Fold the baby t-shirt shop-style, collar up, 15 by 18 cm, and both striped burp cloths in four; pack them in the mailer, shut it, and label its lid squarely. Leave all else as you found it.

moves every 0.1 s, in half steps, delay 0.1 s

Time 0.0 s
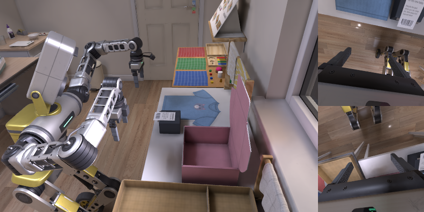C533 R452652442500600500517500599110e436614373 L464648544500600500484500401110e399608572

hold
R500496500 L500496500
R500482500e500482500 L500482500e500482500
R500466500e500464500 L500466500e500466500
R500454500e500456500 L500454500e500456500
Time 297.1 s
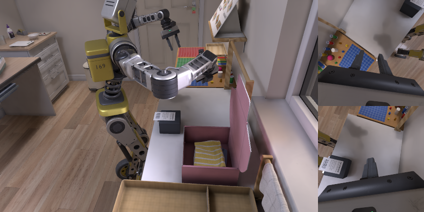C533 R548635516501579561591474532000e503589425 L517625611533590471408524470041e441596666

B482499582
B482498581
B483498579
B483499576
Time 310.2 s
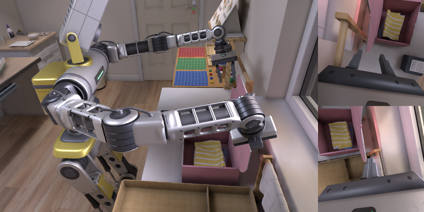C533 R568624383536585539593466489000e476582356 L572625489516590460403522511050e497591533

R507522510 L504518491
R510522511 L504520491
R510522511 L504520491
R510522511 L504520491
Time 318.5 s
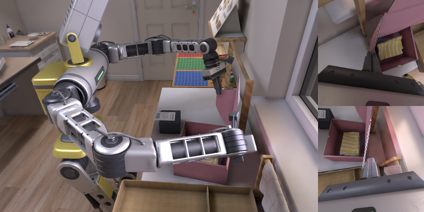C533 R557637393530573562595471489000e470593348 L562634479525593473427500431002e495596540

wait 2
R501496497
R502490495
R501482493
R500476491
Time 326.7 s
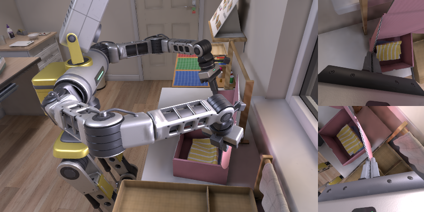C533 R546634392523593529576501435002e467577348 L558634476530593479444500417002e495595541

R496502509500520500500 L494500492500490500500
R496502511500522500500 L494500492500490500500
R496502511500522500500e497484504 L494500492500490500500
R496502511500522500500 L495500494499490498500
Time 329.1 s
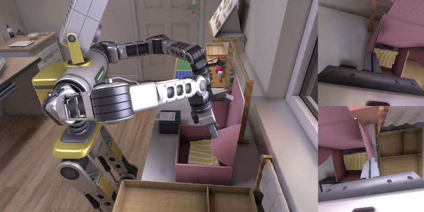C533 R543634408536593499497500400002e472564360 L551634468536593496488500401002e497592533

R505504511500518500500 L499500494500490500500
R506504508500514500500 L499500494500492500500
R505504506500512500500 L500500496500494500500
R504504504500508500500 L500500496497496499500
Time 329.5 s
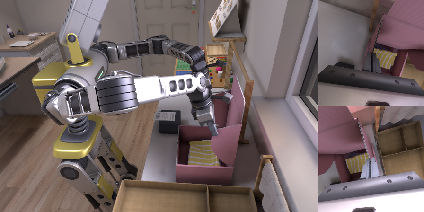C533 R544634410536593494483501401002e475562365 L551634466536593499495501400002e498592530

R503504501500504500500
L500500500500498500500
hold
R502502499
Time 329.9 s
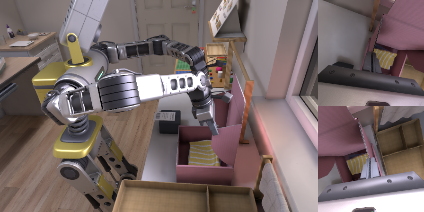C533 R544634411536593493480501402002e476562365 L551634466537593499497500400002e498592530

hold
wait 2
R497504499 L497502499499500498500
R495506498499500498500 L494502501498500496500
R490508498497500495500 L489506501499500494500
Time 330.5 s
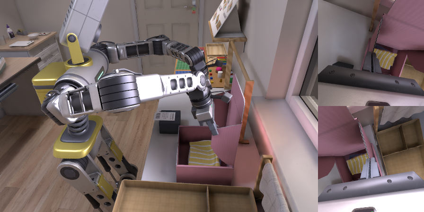C533 R543634411537593493481501402002e475562365 L550635466538593499497500400002e498593531

R488512499498502492500e495506489 L487508502500500491500
R486514498498502492500e494510483 L486510503499500489500
R484514499497500490500e495510485 L484510504497500490500
R484514499497500490500 L484512504497500490500
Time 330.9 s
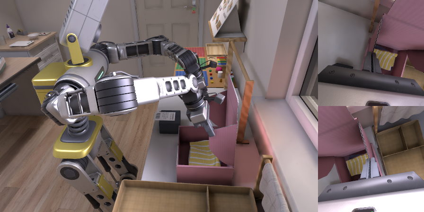C533 R540636411544589492480501402002e474563362 L547636467545589498496499400002e497594535

R482516500499502489500 L484512504499500489500
R484516499499502489500 L484512504499500489500
R484516499499500489500e499514489 L485512501498500487500
R484516499497500490500e502522486 L485514501498498487500
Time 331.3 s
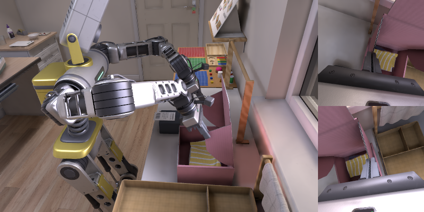C533 R536639412553584491481502402002e473564360 L543639467554584497495499400002e495596539

R485516501496502488500e504522489 L485514501497498490500
R487516500498502487500e504518494 L486514503497500490500
R487518500499500489500e503512496 L486514503499500489500
R487518500499500489500 L487514502499500489500
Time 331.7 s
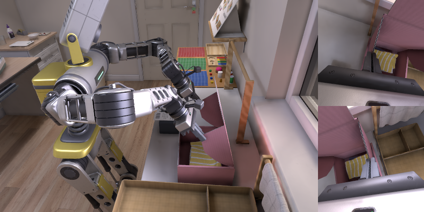C533 R534641412560579490481502402002e473567358 L540641468561579496495498400002e494598541

R485518501498502487500 L487514502496498488500
R487518500496502488500 L487516502496498488500
R487516500497500490500 L487514502497500490500
R487518500499500489500 L487516502497500490500
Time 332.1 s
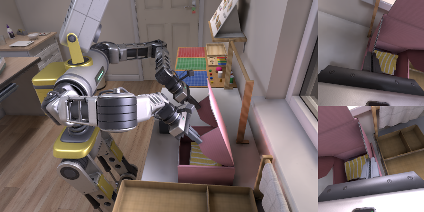C533 R530645412569572489481503402002e474571358 L537645468570571495495497400002e493602543

R487518500499502489500 L487516502498500487500
R488518499499502489500 L487516502498498487500
R489518501498502487500 L487516502497498490500e498510501
R489518501498502487500 L487516502497500490500
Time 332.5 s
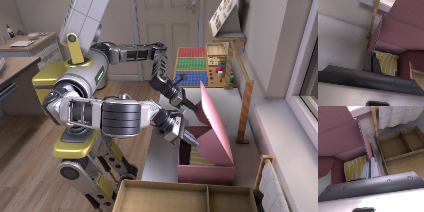C533 R528648412575565488481504402002e476574358 L534648468576565494495497400002e493605543

R489518501499500489500e512516510 L489518501496500488500
R489518501499500489500 L489518501496500488500
R489518501498502487500 L489518501499500489500
R491516500499502489500 L489516501497498490500
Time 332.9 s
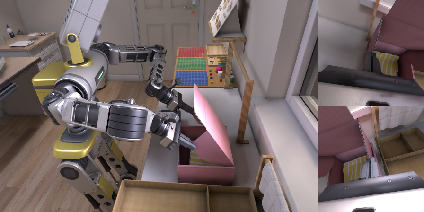C533 R525652413582556487482504402002e479580361 L532652469583556493494496400002e492609543

R494514501500500491500 L491514500498498492500
R496510500499500494500e513494521 L494510501497500495500
R497508499500502496500e516478532 L496508500498500496500
R498504501499502498500e511484521
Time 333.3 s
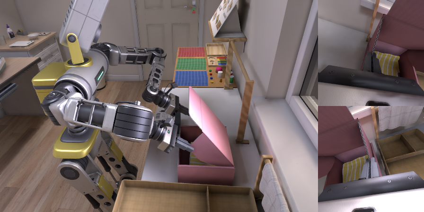C533 R524655413585552487482505402002e481582363 L531654469586551493494496400002e491612543

Re504494509
hold
hold
R500502500500500500510
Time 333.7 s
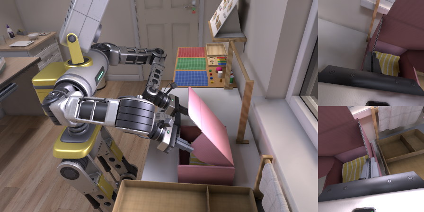C533 R524655413585551487482505402002e482579366 L530654469586551493495496400002e491612543

R500502500500500500516
R501500502
hold
hold
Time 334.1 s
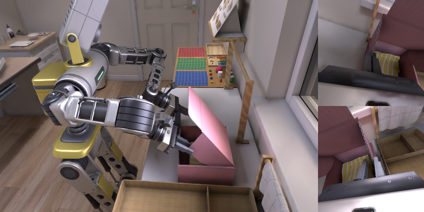C533 R524655413585551487482505402018e482580366 L530654469586551493495496400002e491612543

R501500502
hold
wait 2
R494494501
R485490501
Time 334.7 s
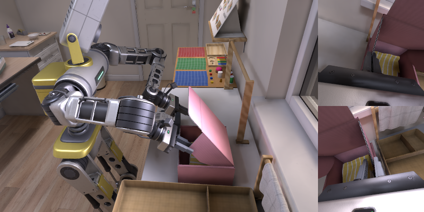C533 R524655413585551487482505402018e483580366 L530654469586551493495496400002e491612543

R483488502
R483486502
R483486502
R483486502
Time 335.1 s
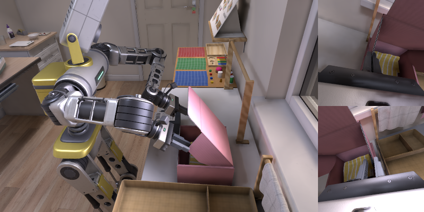C533 R520652414585551487482505402018e482579366 L530654469586551493495496400002e491612543

R483488502
R485490501
R491494500
hold
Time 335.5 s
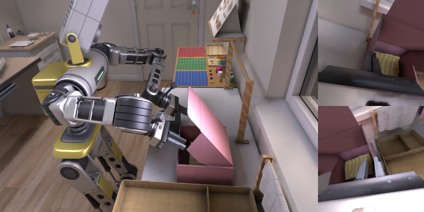C533 R516649414585551487482505402018e481578365 L530654469586551493494496400002e491612543

hold
R500498496500500504500
R497494490499498507500e483492475
R496490484498496510500e470494454
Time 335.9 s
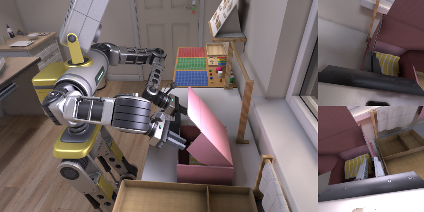C533 R516649413584553487483504402018e480576363 L530654469586551493494496400002e491612543

R496488478498494514500e457496445 L501502502
R495482473497494517500e447494439 L501502502498500501500
R495478471498494519500e440494438
R495478469501496520500e436498438 L501504502499500498500
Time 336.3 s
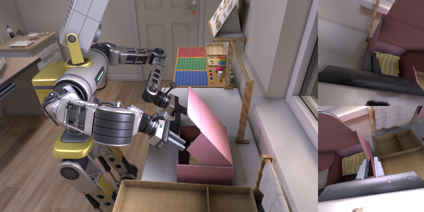C533 R515646408578562489486501401018e472576353 L530654469586551492494495400002e491612543

R498478465501498520500e436502445 L500506500
R502476463500498518500e439506454 L500506500499500498500
R503472465502500517500e444506463 L498506501498500496500
R500472473503500519500e459508476 L496508502498500496500
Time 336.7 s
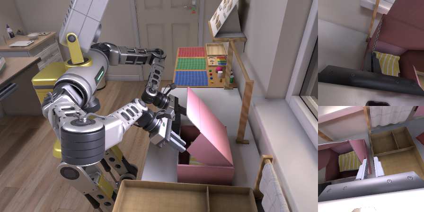C533 R515639399567574492488500401018e455576340 L530656469587548492494495400002e491613543

R499468485503500519500 L496510502500500496500
R500462496503500519500 L496512502499502494500
R499456503501500520500 L496514502498502492500
R497452508501500520500 L496514502498500492500
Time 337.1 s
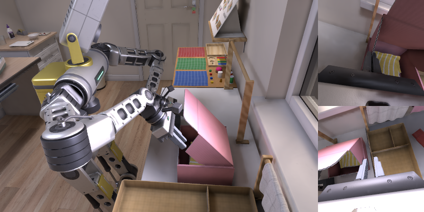C533 R515632398557582493488500401018e451575338 L529657469589544491493496400002e490615543

R496452511501500520500 L496514500498500492500
R497460513501500520500 L496514502498502492500
R498470514503500519500 L496514502501502493500e498508496
R500484518502500517500 L496514502499500494500e500506496
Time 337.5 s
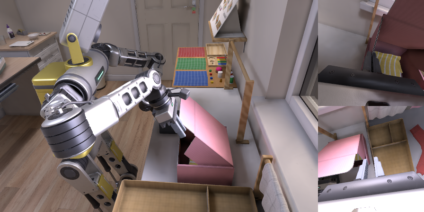C533 R514622400543590495488500401018e453568341 L528661470593537491491497400002e489618542

R500494522503500514500 L496512500499500494500
R499500530502502513500e524480526 L496512502
R499500538501500511500 L496510502499502498500
R501500547501500511500 L496512502498502496500
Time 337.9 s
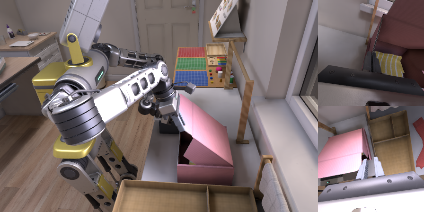C533 R514621407534594496488500401018e459564347 L528663470594532490491497400002e489620542

R502502548501500511500 L498512501498500496500
R501502551501500511500 L498510501501500497500
R502500553503500510500 L498510501501500497500
R503500550503500510500 L498510501499500498500
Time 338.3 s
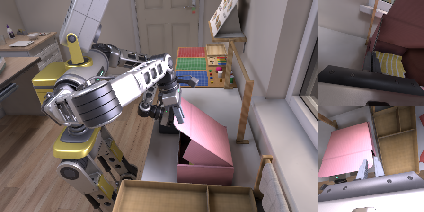C533 R514621417527596496488499401018e466561354 L527665470595528490490498401002e489622541

R501500547501500511500 L500508500499500498500
R501504542500500509500 L500506500499500498500
R502508539502500508500 L500504500499500498500
R502516535501500506500e520498530 L500504500
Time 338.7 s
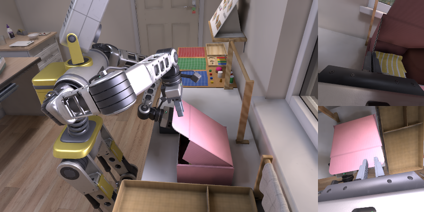C533 R514622427520598497488499401018e472560363 L527666470596525490490497401002e488623541

R501526533501500506500e520500530 L500504500500500500500
R501530529503500505500
R503530523502500504500 L501504502500500500500
R502522517499500503500
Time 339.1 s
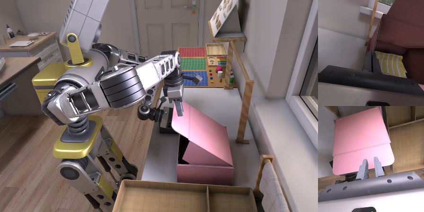C533 R515628434515599498488500401018e478562370 L527666470596524490490498401002e488624541

R500516513499500503500 L500502500500500500500
R501508506501500502500
hold
hold
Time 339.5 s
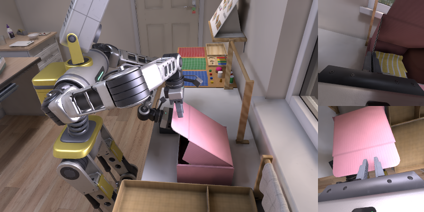C533 R515630436513599498488499401018e480562372 L527667470597524489490498401002e488624540

hold
R498502501
R497504499
R496508500
R494510501502498499500
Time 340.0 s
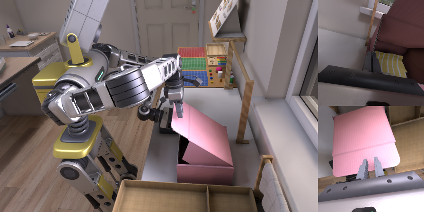C533 R514631436514599498488500401018e479563372 L527667470597524490490498401002e488624540

R492512502
R491514500499500498500
R491514500498500496500
R492514502500500496500
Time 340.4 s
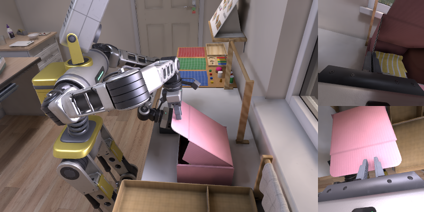C533 R513633436515599498488500401018e480563371 L527667470597524490490498401002e488624540

R492514502500500496500
R491516500499500494500
R493518499499500494500
R494518501500500496500
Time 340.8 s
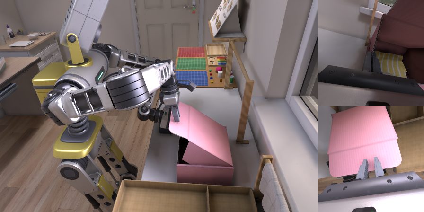C533 R511636437519598498488500401018e479563371 L527667470597524489490498401002e488624540

R496518500500500496500
R496520500498500496500
R497520499497500495500
R498522501499500494500
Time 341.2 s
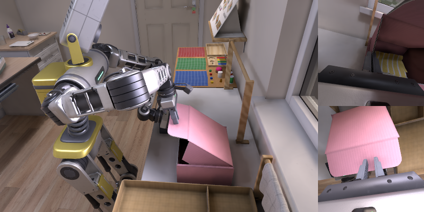C533 R510639437523597498488500401018e480564371 L527667470597524489490498401002e488624540

R500522500501500493500
R502520499500500491500
R504520498497500490500
R504520500496500488500
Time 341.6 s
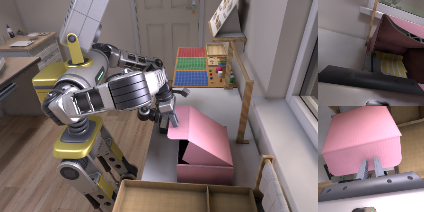C533 R510643437530595497488500401018e481565372 L527667470597524489490498401002e488624540

R506518499497500486500
R505518497499500485500
R505516497498500487500e504500509
R506516499499500489500e505500511
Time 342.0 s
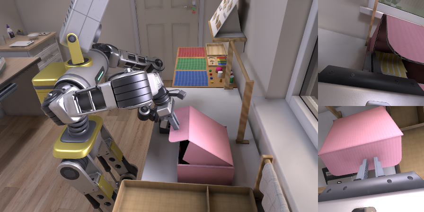C533 R511646436540592496488500401018e482565374 L527667470597524490490498401002e488624540

R504512500498500492500
R504508500499500494500 L500500500
hold
R502506499
